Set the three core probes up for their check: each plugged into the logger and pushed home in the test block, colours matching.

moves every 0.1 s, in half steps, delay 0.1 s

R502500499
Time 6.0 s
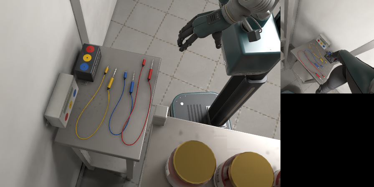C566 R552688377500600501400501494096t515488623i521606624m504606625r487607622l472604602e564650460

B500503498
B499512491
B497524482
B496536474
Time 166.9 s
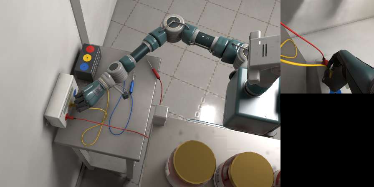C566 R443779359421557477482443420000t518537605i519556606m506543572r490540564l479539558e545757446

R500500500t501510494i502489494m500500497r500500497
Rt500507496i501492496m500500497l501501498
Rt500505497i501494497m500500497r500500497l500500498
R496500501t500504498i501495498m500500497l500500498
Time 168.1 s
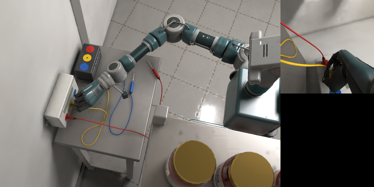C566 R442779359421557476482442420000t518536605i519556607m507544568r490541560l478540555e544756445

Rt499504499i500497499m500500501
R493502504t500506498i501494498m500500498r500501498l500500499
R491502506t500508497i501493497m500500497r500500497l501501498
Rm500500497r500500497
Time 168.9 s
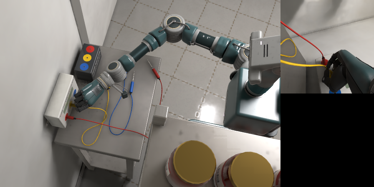C566 R442779360421557476483442420000t519537605i520556607m507544565r490542558l479541553e544756445

Rt499507497i500493497l500501498
Rt499509497i500492497m500501499
Rt500510496i501491496
hold
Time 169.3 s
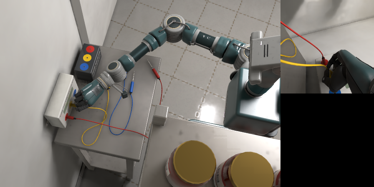C566 R442779360421557476483442420000t519537605i519556607m507545563r490542556l478542551e544755445

R487502509t500509496i502492496
hold
R486502509
R486502509
R484502509t499509496i500491496
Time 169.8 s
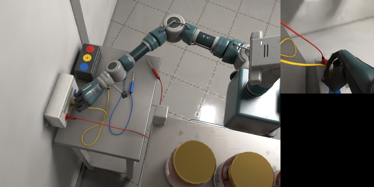C566 R441779360421557476483442420000t520537605i520556606m507545563r490542556l478542551e544755445

Rt499510496
R484504511t499510495i501490495
hold
hold
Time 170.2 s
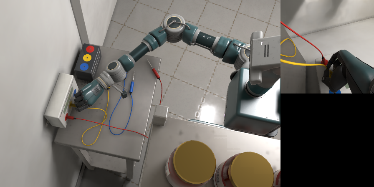C566 R441779360421557476483442420000t520537605i520556606m507545563r490542556l478542551e544755445

R486504509i497491496
R484504509
R482502512
R479500518
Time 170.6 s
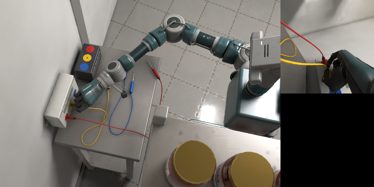C566 R441779359422557475483442420000t519537605i519556606m507545563r490542556l478542551e544755444

R479498518
Rt500511495i502490496
hold
hold
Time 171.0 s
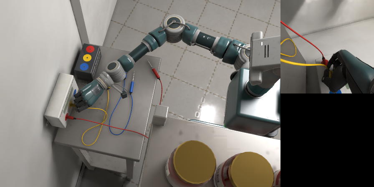C566 R441779359422557475483442420000t520537605i520555606m507545563r490542556l478542551e544755444

R493500506500502500500t498511495
R505500497500500500500t497506497i499494497m500499502r500500502l500499501
R507500494t497498501i498503500m500498507r500499504l501498505
Rt497491502i497509501m500500508r500499506l500499505
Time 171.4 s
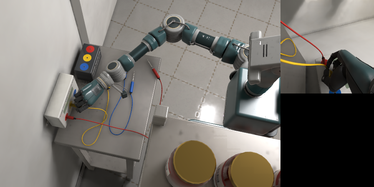C566 R442779359422557475483442420000t520538605i520556607m507545564r490542557l478541551e544755445

R508494500t498489503i498511501m500501507r500499504l501498507
R513490502t498489503m500500506
R523486503t499496499i499503500r500500502
R532484508502502498500t500500499
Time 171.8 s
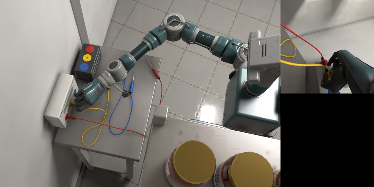C566 R443778360422557475483442420014t517526608i518566608m507544573r490541562l479539559e545755447

R543484522507508496500r500500502
R553490532511514494500r500500502
R560502545514524491500
R563514557520532486500r500499501
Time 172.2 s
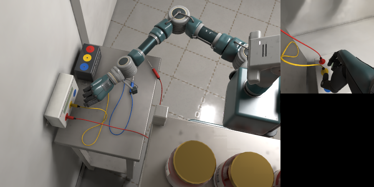C566 R453776366422561485475448419013t517527607i517566608m507544575r490541565l479539559e550752454

R566524566525538483500r500499501
R567530570527542482500
R566536574529544482500
R565538577529544480500
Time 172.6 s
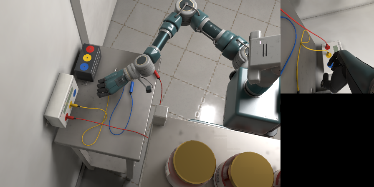C566 R468782383430569518446467423013t518527607i517566608m507544575r490540566l479539559e557748463

R562536575529544480500
R559534572529542482500
R551530559525536485500
R542524547520530488500
